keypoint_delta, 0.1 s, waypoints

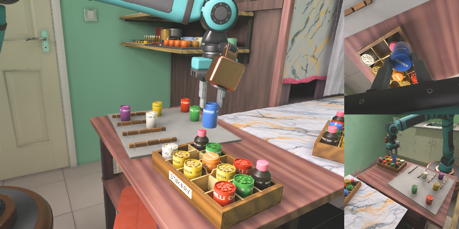R 110 174 651, 0 100 1, 97 0 24, 38. Camera 347, 1 31 95, 100 -2 0

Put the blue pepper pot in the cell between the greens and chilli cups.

R531508424504500522496500473
